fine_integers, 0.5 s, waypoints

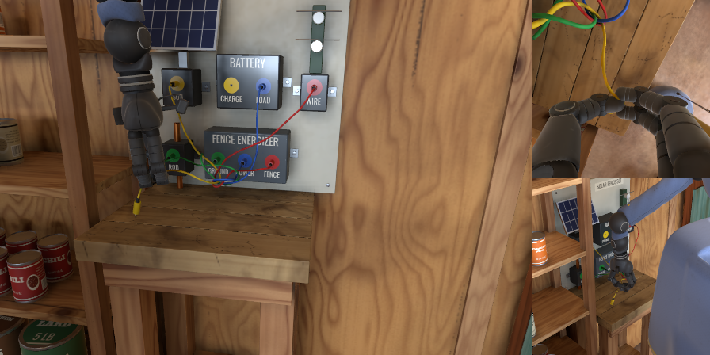R 640 59 871, 8 -9 -99, -74 -67 0, 0, tips 0 -6 156, 15 1 158, -15 3 158. Camera 159 -465 1093, 83 48 -29, 50 -86 2
64023,5858,87067,28241,-12538,1679,0,0,-623,15626,1517,59,15849,-1517,308,15833

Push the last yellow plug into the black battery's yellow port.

63448,7829,83067,28285,-12478,1684,0,0,753,14728,1517,-1059,15101,-1517,-848,15120
